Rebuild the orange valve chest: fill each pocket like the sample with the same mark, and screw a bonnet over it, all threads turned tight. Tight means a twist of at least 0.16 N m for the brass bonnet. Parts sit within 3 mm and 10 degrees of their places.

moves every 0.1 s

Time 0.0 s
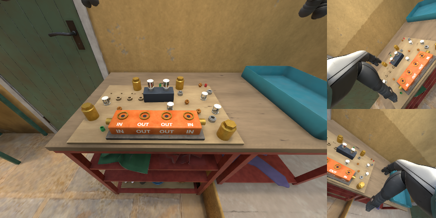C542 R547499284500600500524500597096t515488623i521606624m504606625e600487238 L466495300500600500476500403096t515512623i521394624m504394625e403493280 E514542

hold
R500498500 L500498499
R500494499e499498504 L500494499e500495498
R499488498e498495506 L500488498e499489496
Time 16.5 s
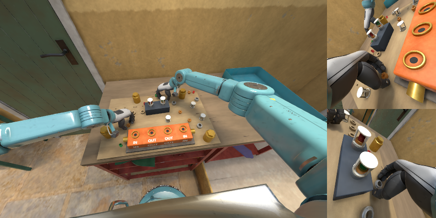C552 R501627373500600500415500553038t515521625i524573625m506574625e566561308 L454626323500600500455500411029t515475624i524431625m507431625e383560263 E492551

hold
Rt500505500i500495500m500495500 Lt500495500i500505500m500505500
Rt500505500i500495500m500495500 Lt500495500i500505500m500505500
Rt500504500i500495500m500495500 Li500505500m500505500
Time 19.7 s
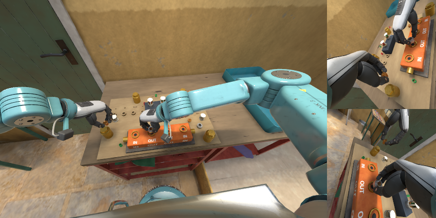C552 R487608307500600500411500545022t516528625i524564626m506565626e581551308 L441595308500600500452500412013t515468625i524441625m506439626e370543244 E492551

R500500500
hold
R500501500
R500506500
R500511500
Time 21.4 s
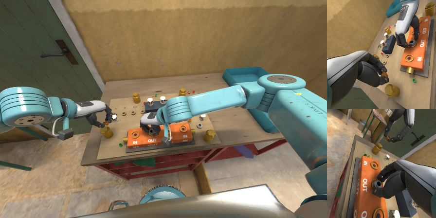C552 R487613307500600500411500545034t516523625i524572626m507571626e581555307 L441595308500600499452499412013t515468625i524441625m506439626e370543245 E492551

Ri500501499
hold
hold
R500499500 L501500500
R500494500 L504500500
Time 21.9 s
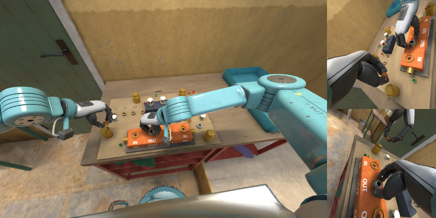C552 R487613307500600500411500545036t515521624i524573625m507572626e581555307 L441595308500600499452499412013t515468625i524441625m506439626e370543245 E492551

R501487502 L509500500500501500500
R505480510 L515500500500503500500
R510477520500501500500t500499500m500501499 L521500500500504500500t501493498
R517480533 L527500500500505500500
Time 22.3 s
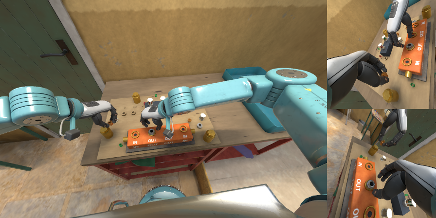C552 R489605312500600500411500546037t515521624i524573625m507572626e583550307 L447596308500600499449499414013t515468625i524441625m506439626e372544250 E492551

R523486542500502500500e521482495 L531500499501505500500
R525490547500502500500e519485494 L532500499501505499500
R526493548500502500500e516490494 L532501499500506499500
R526496548500502500500e512494495 L532502500500506500500
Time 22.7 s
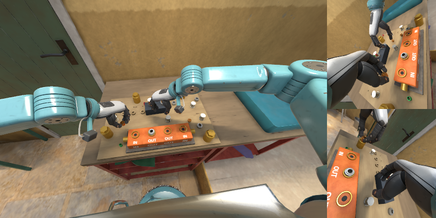C552 R499601330500600500412500548038t515521624i524573625m507573625e591544305 L460596308500600500442500418013t515468625i524441625m506439626e378546260 E492551

R526497548500502500500e507496497 L532503500500506500500
R525498549 L531504500500506500500
R525501548501502500500 L531506499500505500500
R524511545 L531508499500505500500e522505523
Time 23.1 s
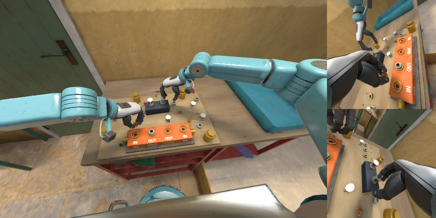C552 R510600351500600500414500550038t515521624i524573625m507573625e593543304 L474598308500600500436500423013t515468625i524441625m506439626e387549271 E492551

R522522540500502500500 L530509499500505499500
R516532529 L526511500500505499500
R509536518 L522513500500504500500
R504532508 L515512500500503500500
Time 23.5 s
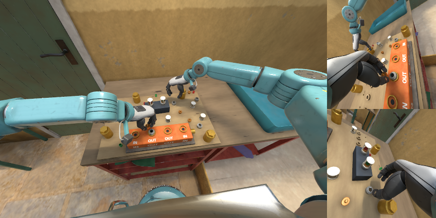C552 R517612364500600499414500552038t515521624i524573625m507573625e590551305 L485602307500600500431500428013t515468625i524441625m506439626e395552278 E492551

R501523502e495508500 L508510500
R500511500
L500502499
R500501500
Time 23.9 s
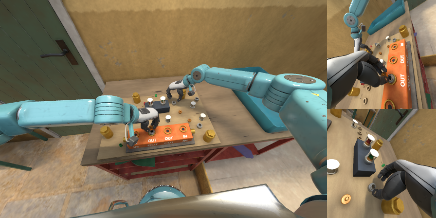C552 R517618364500600500414500552038t515521624i524573625m507573625e588553305 L487605308500600500430500429013t515468625i524441625m506439626e397554279 E492551

L500500500
hold
R500502500 L500502500
R500506500 L500507499
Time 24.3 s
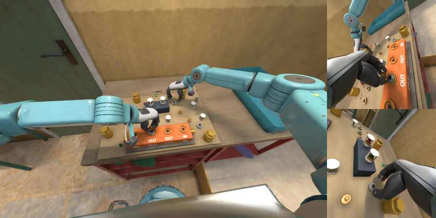C552 R517618364500600500414500552038t515521624i524573625m507573625e588553305 L487605308500600500430500429013t515468625i524441625m506439626e397554279 E492551

R500509500 L500510499
R499509500 L500509499
R499511500 L500506500
R500513500 L500505500
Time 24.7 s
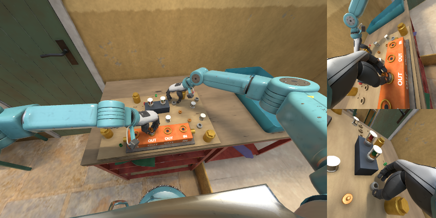C552 R517623364500600500414500552038t515521624i524573625m507573625e587556305 L487609307500600500430500429013t515468625i524441625m506439626e397557279 E492551

R501513500 L500505500
R500509500 L500504500
R500505500 L500503500
hold
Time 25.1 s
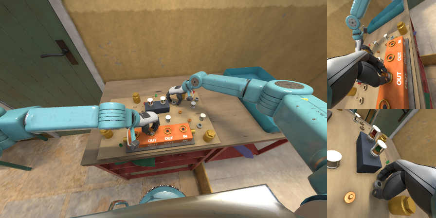C552 R517627364500600500414500552038t515521624i524573625m507573625e586558304 L487611307500600500430500429013t515468625i524441625m506439626e397558278 E492551

hold
hold
Rt500504500i499496500m500496500 Lt500496499i499501500m500502499
Lt500499500i500501500m500501500
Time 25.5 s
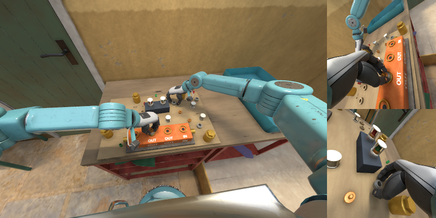C552 R517627364500600500414500552034t515522624i524571625m507571625e586558304 L487611307500600500430500429014t515468625i524440625m506439626e397558278 E492551

Ri500496500m500496500 Lt500501500i500499500m500499500
Rt500503500i500496500m500496500 Lt500502500i500498500m500498500
Ri500496500m500496500 Lt500502500i500497500m500497500
Rt500503500i500496500m500496500 Lt500503500i500497500m500497500
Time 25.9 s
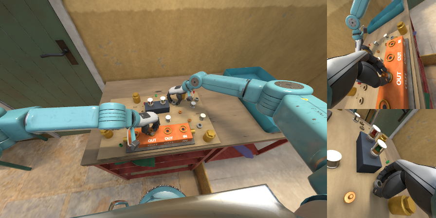C552 R517627364500600500414500552026t515526624i524566625m506566625e586558304 L487611307500600500430500429018t515471625i524438625m506436626e397558278 E492551

Rt500503500i500496500m500496500 Lt500505500i500494500m500495500
Rt500499500i500498500m500496500 Li500494500
Rt499500500i500499500m499500500 Lm500497499
Rt500505499i500499499m500499499
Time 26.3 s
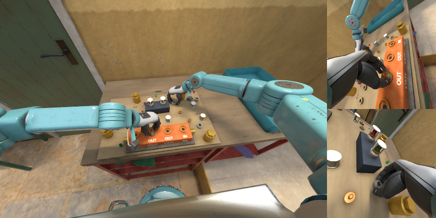C552 R517627364500600500414500552025t515525624i524564625m506564625e586558304 L487611307500600500430500429028t515475625i524432625m506432625e397558278 E492551

Rt500507499
Ri500498499m500498499
R500497500t501505499i499497500 L500496500
R500491500m500497499 L500490500
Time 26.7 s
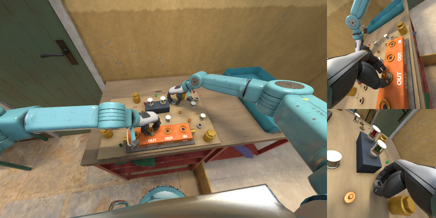C552 R517626364500600500414500552023t515527624i524565625m506565625e586558304 L487610307500600500430500429028t515475625i524432625m506431625e397557278 E492551

R500482500 L499482504500499500500
R500472499 L497475510500496500500
R499464495t500506499 L493475522500492500500t500497499i500501500m500501500e501481505
R497460487500501500500 L490481536500487500500t500493499i499502500
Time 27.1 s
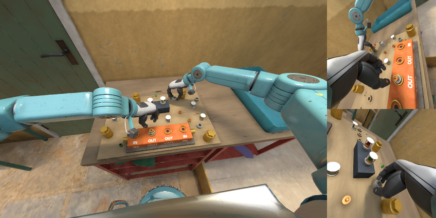C552 R517613363500600500415500552023t515527624i524564626m506564625e589552305 L485600314500600500436500423027t515473624i524432625m506432625e397552280 E492551

R495466476i500496499e517477496 L488488545500483500500t500497500
R493477465500501500500 L487493547500482500500t500499500
R491487457500502500500 L487496547501482501500t500496499i500503499m500503499
R490495454 L487499548501482501500t500501500i501500500m501500500
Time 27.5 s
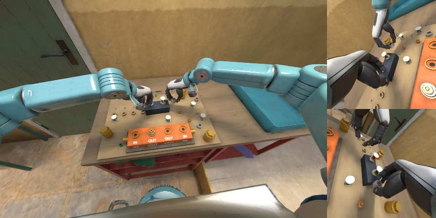C552 R514605348500600501416500554023t515527624i524564625m506564625e597545302 L479598334500600500458500409020t515469624i523435625m506434625e401549283 E492551

R490499454499502500500 L487503548501482500500t500497500i500501500m500501500e515499510
R490502453499503500500 L486508548500483500500t500496499i500502500m500501500e517500510
R490502453 L487514547501483500500t501495499e520505510
R490503453499502500500 L488521545501483500500t500503500i500500501m500501500e523510509
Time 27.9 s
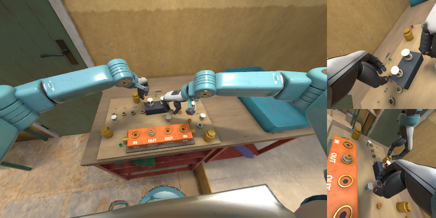C552 R510605328500600501418500557023t515527624i524564625m506564625e600546300 L474602354500600499482499402015t516466623i524437625m506434625e408550287 E492551

R490504456499502500500 L490530537501486500500t500505501i500499500e523514507
R491504459499502500500 L493536525501491500500i500499500m500501501
R493505467 L496535513501495500500
R495506477500501500500 L498528504
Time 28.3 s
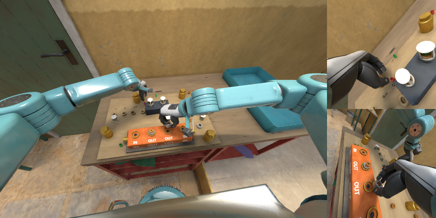C552 R506607313500600500419500559023t515527624i524564625m506564625e599550300 L471615363500600500495500400020t515471624i524435625m506435626e416556289 E492551

R497505487 L500518501
R499503494t502506499i499497499 L500508500
R499501498499500500500
R500500500
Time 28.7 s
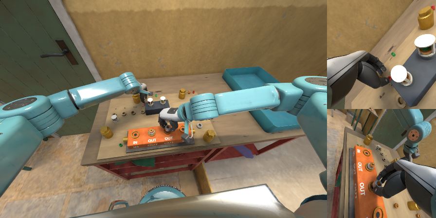C552 R506608310500600500419500559023t516527624i524564625m506564625e598552300 L471618363500600500494500400020t515471624i524435625m506435626e417559289 E492551

hold
R500501501 L500501500
R500506500 L500508499500505500500
R500511500 L500515498500509500500
